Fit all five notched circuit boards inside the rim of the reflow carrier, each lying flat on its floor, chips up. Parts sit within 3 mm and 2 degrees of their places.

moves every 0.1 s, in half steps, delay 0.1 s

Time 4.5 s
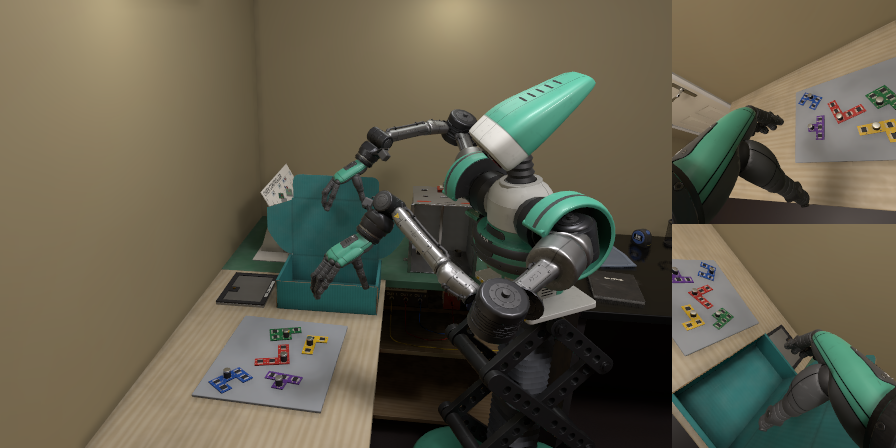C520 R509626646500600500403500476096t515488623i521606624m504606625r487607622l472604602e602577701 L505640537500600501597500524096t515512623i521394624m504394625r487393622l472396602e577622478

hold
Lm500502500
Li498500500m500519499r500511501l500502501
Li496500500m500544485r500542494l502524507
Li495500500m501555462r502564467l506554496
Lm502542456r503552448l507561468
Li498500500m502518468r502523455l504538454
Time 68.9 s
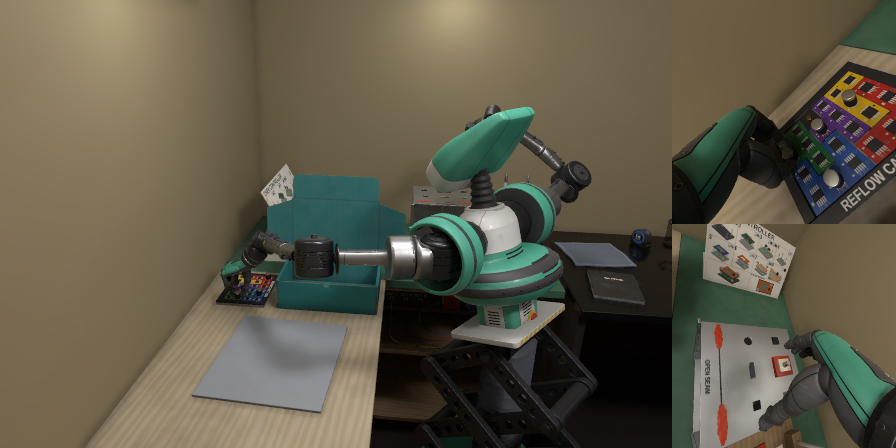C520 R606615714500600500429500570096t515488623i521606624m504606625r487607622l472604602e692615683 L426696640496600503594505465012t515473624i515437626m507455563r490459556l478459551e489630555

L510454497t500506500i500492500m499502508r500501505l500501504
L521458494m500501508l500500502e501478481
L542460488m500500505r500500502l501500502e503476466
L560454483r500500502
L569438480r500500502
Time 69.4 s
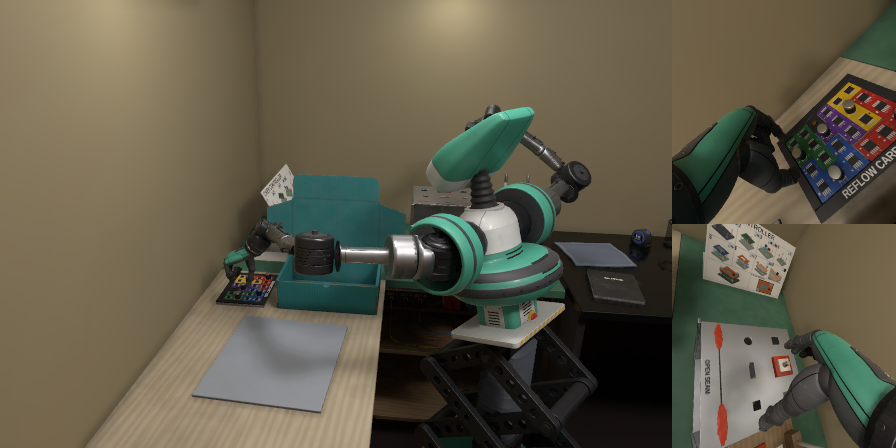C520 R606615714500600500429500570096t515488623i521606624m504606625r487607622l472604602e692615683 L430686638496600503594505465026t515481624i515424626m506457573r490460562l478461556e490625550

L567426480r500500502l500500502
L552440485r500500502
L533468492r500500502
L516488497
hold
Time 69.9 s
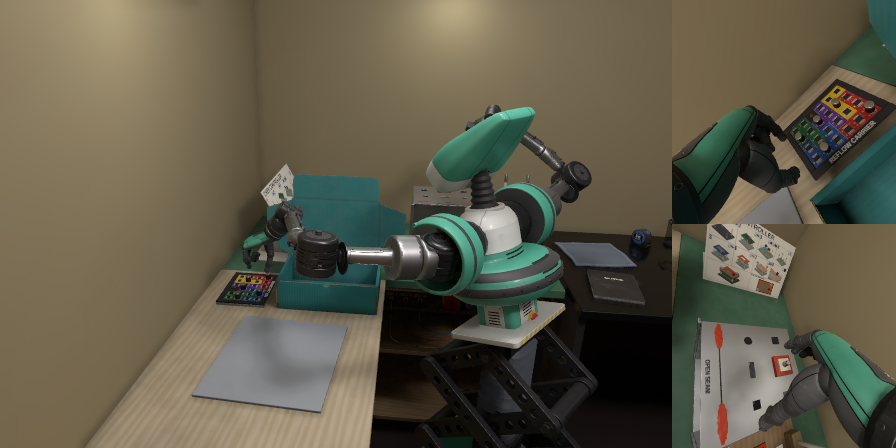C520 R607615714500600500429500570096t515488623i521606624m504606625r487607622l472604602e692615683 L444672634495600504594506465026t515482624i515424626m506456574r490460566l478461559e491621540

hold
hold
hold
hold
hold
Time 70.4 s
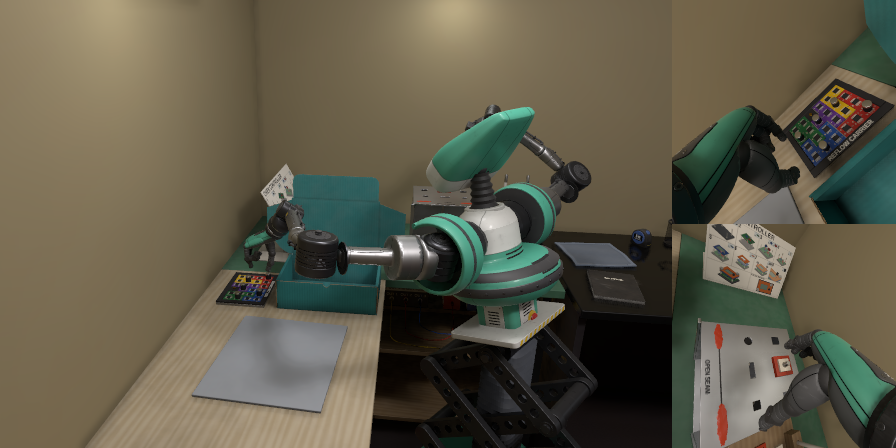C520 R607615714500600500429500570096t515488623i521606624m504606625r487607622l472604602e692615683 L445671634496600503594505465026t515482624i515424626m506456574r490460566l478461559e491621540

hold
hold
hold
hold
hold
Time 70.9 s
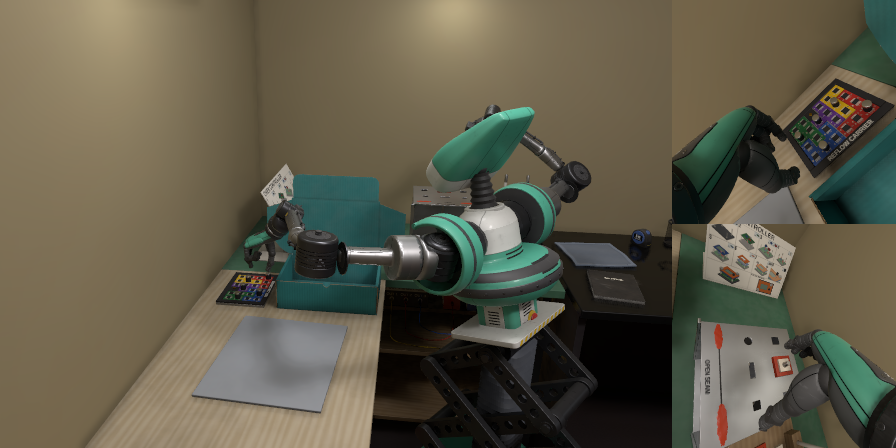C520 R606615714500600500429500570096t515488623i521606624m504606625r487607622l472604602e692615683 L445671634496600503594505465026t515482624i515424626m506456574r490460566l478461559e491621540

done
